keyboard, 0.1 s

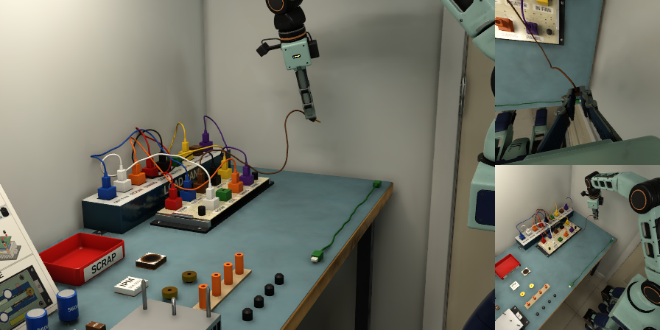R 148 278 1523, 23 96 18, 6 -20 98, 13. Base. Camera 479, 0 27 96, 100 1 0

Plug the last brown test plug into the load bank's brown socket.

> a24 r11 w8 i1 e1 j5 x13
